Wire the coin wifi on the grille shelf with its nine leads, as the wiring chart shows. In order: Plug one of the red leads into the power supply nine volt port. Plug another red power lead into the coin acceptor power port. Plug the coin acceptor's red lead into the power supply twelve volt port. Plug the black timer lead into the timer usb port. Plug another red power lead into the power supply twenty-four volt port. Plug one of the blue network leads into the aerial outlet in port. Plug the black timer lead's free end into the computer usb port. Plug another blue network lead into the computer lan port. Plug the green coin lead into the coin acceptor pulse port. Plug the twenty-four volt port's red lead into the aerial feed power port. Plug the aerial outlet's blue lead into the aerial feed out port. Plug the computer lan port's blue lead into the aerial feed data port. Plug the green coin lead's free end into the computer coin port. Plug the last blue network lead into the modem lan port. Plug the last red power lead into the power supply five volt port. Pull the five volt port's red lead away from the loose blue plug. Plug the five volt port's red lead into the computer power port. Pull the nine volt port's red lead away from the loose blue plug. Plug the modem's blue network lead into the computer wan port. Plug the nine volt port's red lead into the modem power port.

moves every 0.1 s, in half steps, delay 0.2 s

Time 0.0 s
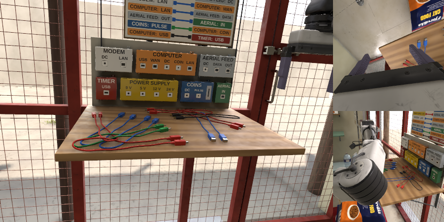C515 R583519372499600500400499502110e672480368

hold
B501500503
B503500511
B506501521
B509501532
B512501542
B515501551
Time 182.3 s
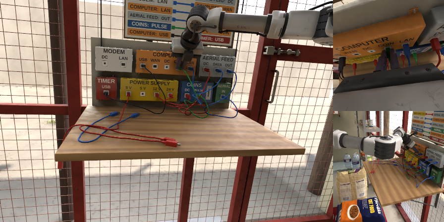C515 R515516468487569571598500519011e605479390

hold
hold
R500498497500500500533
hold
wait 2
R500498497
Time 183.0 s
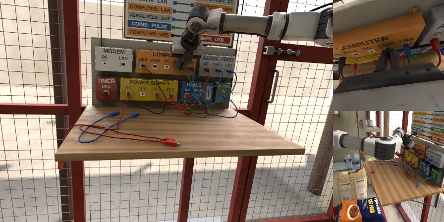C515 R515516468486568572598500519011e606480390

hold
hold
hold
R500492494
R502478485
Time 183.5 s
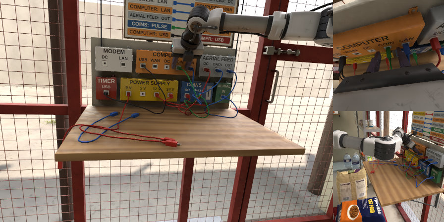C515 R515516468486568572598500519044e606480389

R499470469500506500500
R487470453497516500500
R463482439497522500500
R437502430497522500500e432492532
R420516424497518500500e418498534
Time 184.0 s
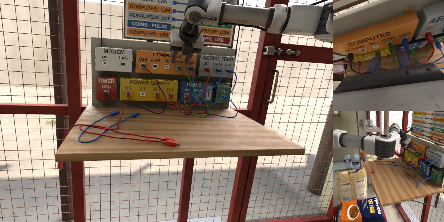C515 R513510460492568572599500511044e606477390

R416520422499514499500e408500532
R416522422499512499500e404498528
R415522423497512500500e400478523
R416530425497512500500e393456519
R422544428497512500500e388452510
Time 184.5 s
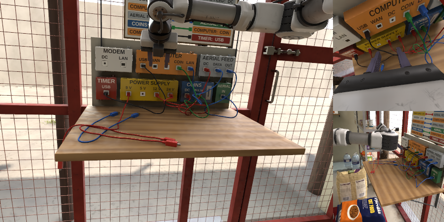C515 R492514439503569572600500497044e584476398

R434562436497514500500e398484503
R450580451497516500500
R468596467497514500500e431522495
R484596482497512500500
R493578490499508501500
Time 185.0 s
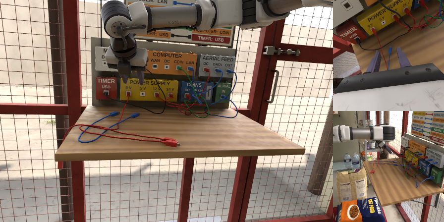C515 R474530423512570570599500483044e556471400

R497558494499506501500
R499534499
R499514499
R499502499500500500500
hold
